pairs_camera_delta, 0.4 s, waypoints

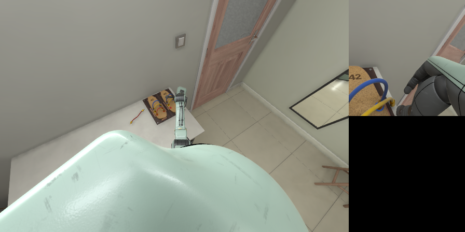R 35 -179 1047, -10 23 97, 30 -92 25, 16, tips 19 32 149, 20 80 150, 8 53 89, -14 48 79. Base. Head 43 60. Camera 1721, 0 -50 -87

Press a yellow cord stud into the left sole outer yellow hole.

position x=+15 y=-11 z=+18 rotation rx=-1.1 ry=-4.0 rz=-23.7 grip=-1 thumb thumb_x=+0 thumb_y=+0 thumb_z=+0 index index_x=+0 index_y=+0 index_z=+0 middle middle_x=+0 middle_y=+0 middle_z=+0 ring ring_x=+0 ring_y=+0 ring_z=+0 | base forward=+0 left=+0 turn_left=+0.0
